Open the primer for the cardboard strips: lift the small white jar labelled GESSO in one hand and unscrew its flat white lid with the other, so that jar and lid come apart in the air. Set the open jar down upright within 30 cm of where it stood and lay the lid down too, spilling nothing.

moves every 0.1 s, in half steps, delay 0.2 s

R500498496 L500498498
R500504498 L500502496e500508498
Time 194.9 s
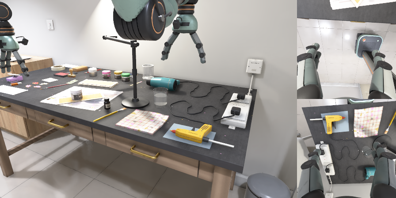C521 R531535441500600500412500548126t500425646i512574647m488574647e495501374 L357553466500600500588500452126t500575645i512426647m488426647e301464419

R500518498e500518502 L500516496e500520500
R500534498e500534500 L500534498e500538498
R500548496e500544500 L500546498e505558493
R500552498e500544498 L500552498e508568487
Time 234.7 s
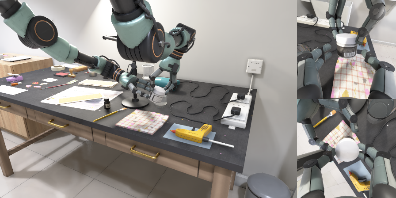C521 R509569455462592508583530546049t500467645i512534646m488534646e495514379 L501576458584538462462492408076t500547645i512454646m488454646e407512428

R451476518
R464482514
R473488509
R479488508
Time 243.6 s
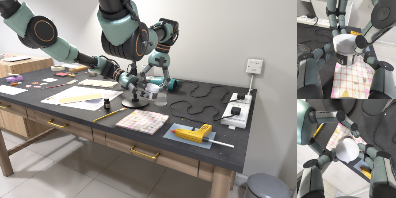C521 R504568458477597500597523508049t500467645i512534646m488533646e485513384 L501576459584538462462492408070t500544646i512457647m488457646e407512428

R500498498474614501500
R498498498474612501500
R498498498474612501500
R500496498474606501500
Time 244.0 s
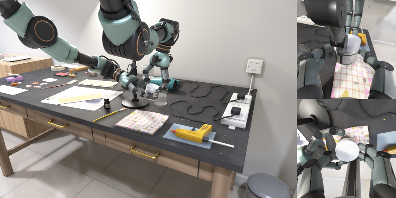C521 R504568458477597501570517430049t500467645i512534646m488533646e486513385 L501576459584538462462492408070t500544646i512457647m488457646e407512428

R500498498476598501500
R500498498482580500500
R500498498486564500500 Lt500496500i500504500m500505500
R498496498492536501500 Lt500495500i500505500
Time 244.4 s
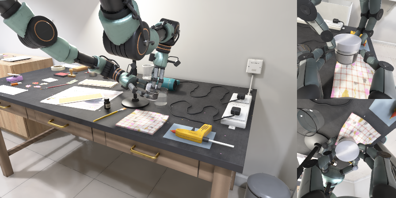C521 R505568458476597501504502400049t500467645i512534646m488533646e486513385 L501576459584538462462492408070t500544646i512457647m488457646e407512428

R498496498496514500500 Lt500495500i500505500m500505500
Lt500495500i500505500m500505500
R498498498500500500500 Lt500495500i500505500m500505500
Lt500495500i500505500m500505500
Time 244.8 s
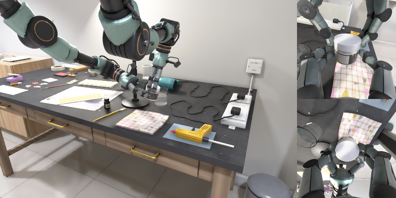C521 R505568458477597501481496402049t500467645i512534646m488533646e486513384 L501576458584538462462492408060t500539646i512461647m488462646e407512428

Lt500499500i500505500m500505500
Li500501500m500499500
Lt500488498i500508499m500508499
Lt500476494i500516497m500516497
Lt500468489i500524494m500524494
hold
Lt500469489i500525493m500525494
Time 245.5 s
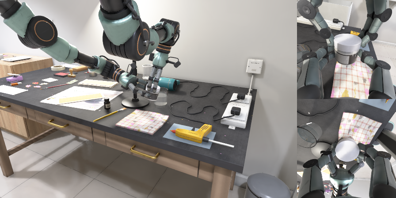C521 R505568458477597501481496402049t500467645i512534646m488533646e486513384 L501576458584538462462492408052t500535646i512466647m488466646e407512428

R498496498
hold
R498496498500498500500
R498498498504486500500
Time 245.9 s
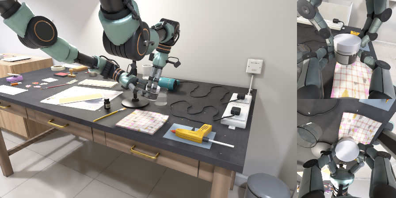C521 R505568458476597501481496402049t500467645i512534646m488533646e486513384 L501576458584538462462492408050t500534645i512466647m488466646e407512428

R498498498506472501500
R498498498510460499500
R498496498512452499500
R498496498514444500500
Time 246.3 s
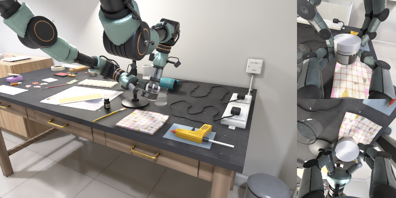C521 R505568458476597501494499400049t500467645i512534646m488533646e486513385 L501576458584538462462492408050t500534645i512466647m488466646e407512428

R498496498516434500500
R498496498520418498500
R496496498524404499500
R496496498526394499500
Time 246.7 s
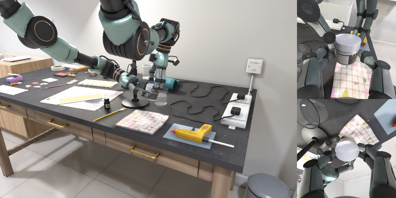C521 R504568458476597501537510408049t500467645i512534646m488533646e486513385 L501576459584538462462492408050t500534645i512466647m488466646e407512428

R496496498526388499500
R498496496529384497500
R498496496528384499500
R498496496528384499500
